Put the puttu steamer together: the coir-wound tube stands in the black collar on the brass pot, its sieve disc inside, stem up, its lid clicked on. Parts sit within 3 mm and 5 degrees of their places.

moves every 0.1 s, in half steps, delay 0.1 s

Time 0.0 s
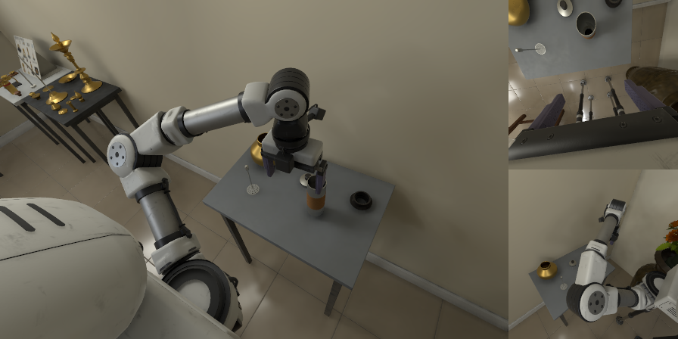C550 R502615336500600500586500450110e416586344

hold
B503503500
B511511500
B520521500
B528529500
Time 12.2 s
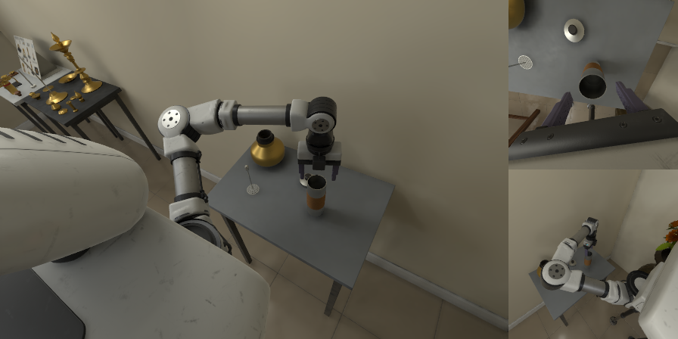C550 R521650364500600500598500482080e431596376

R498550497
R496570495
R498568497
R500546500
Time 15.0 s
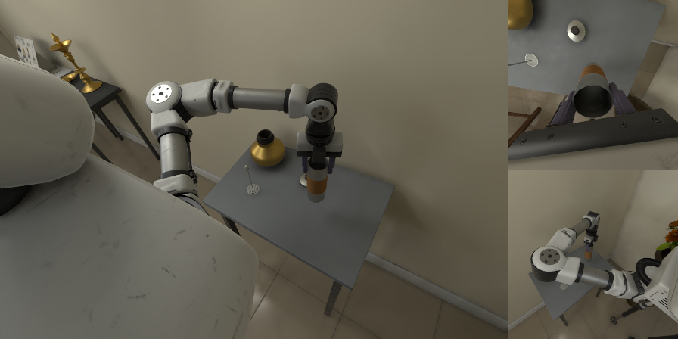C550 R521640363500600500598500482058e431580378

hold
hold
hold
hold
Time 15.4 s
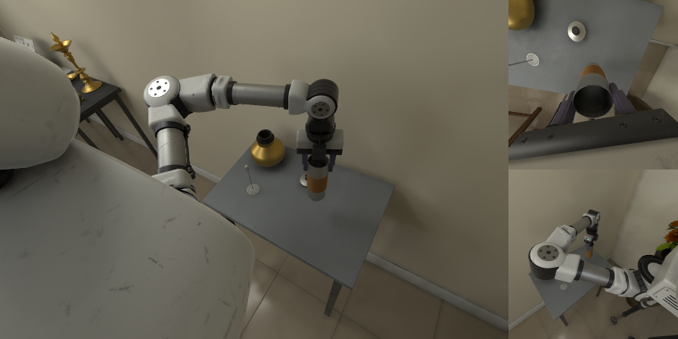C550 R521639363500600500598500482058e431576378

hold
R484490528
R467480556
R454472581
R449470588
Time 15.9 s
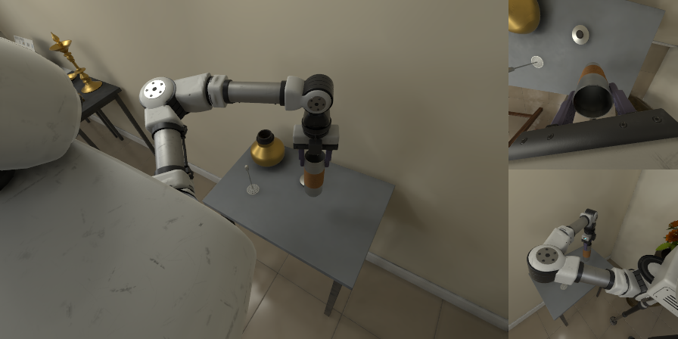C550 R518637368500600500598500482058e427577378

R447470592
R445470593
R447470594
R447472594
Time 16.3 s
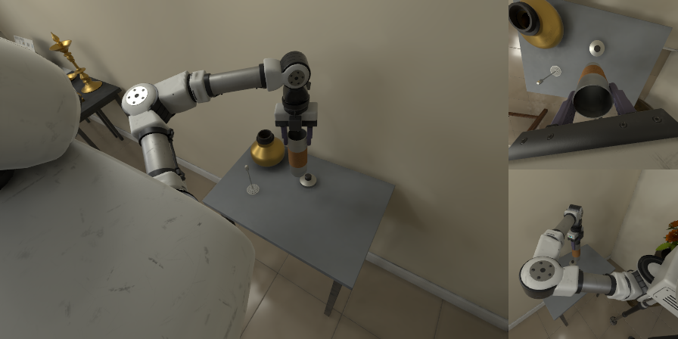C550 R508631386500600500598500482058e417577375

R447474594
R445474596
R447476594
R447478594
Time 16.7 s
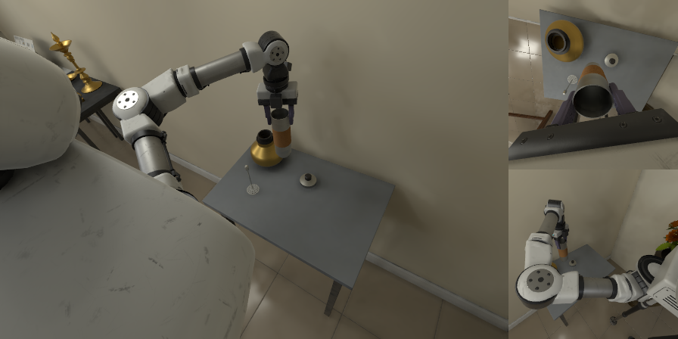C550 R497626406500600500598500482058e413578373

R445482596
R447484594
R456488580
R466492561
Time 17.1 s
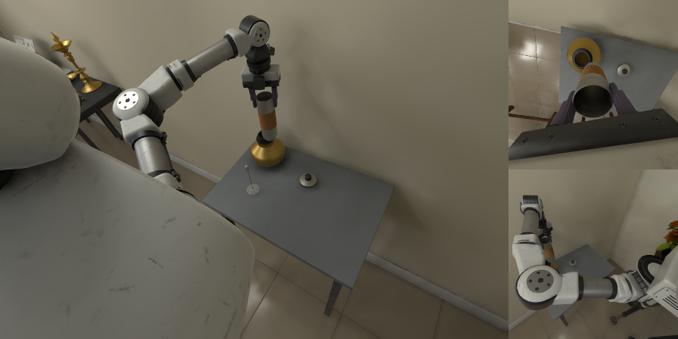C550 R486622425500600500598500482058e413578373

R481496535
hold
R500498500
hold
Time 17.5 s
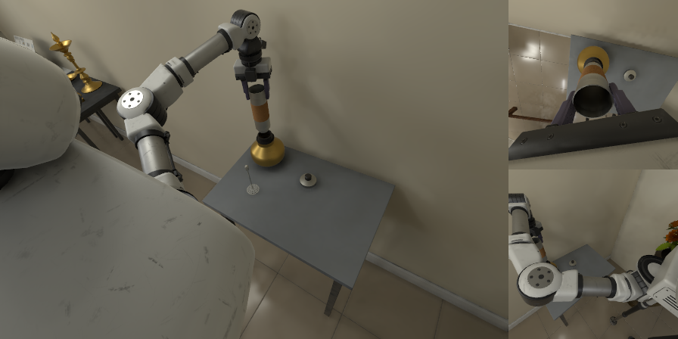C550 R481621434500600500598500482058e415579374

hold
R502524499
R500546497
R499554498
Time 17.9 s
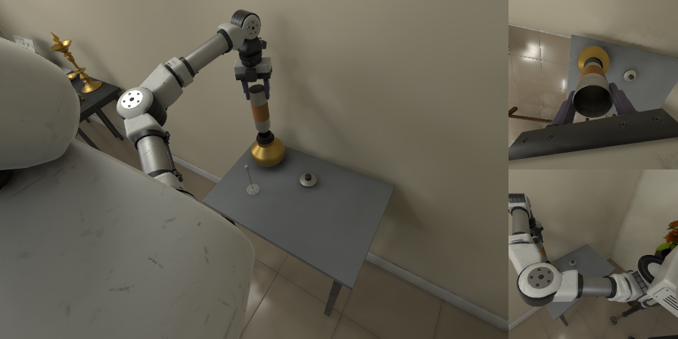C550 R482622434500600501598500482058e414579374

R500538500
R500522500
R500512500500500500513
hold
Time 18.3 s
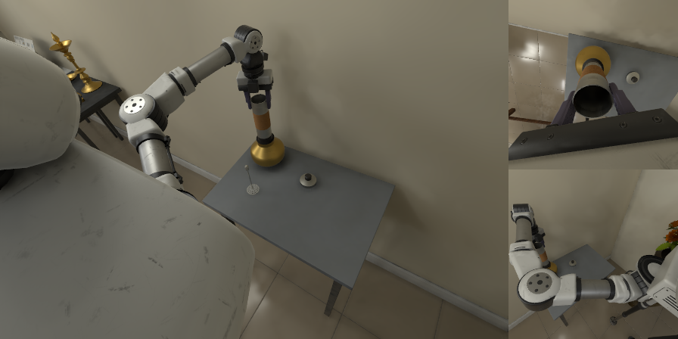C550 R481631433500600500598500482058e413583374

hold
hold
hold
hold
